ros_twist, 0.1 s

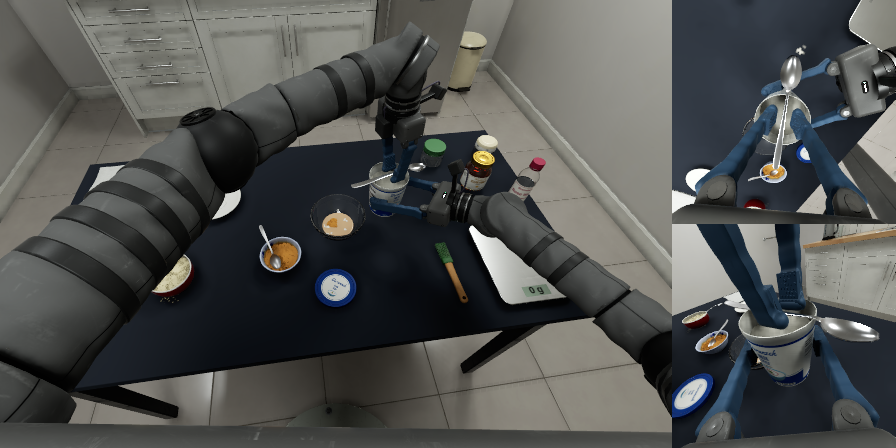R 612 -112 118, 48 84 -23, 87 -50 0, 81. L 614 -122 181, 3 -6 -100, -91 -42 0, 22. Camera 94 1 668, 60 1 -80, 1 -100 0

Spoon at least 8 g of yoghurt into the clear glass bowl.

right_twist: {linear: {x: 0.000, y: 0.000, z: 0.000}, angular: {x: 0.00, y: 0.00, z: 0.00}}
right_gripper: {position: 0.071}
left_twist: {linear: {x: 0.000, y: 0.000, z: 0.000}, angular: {x: 0.00, y: 0.00, z: 0.00}}
left_gripper: {position: 0.024}
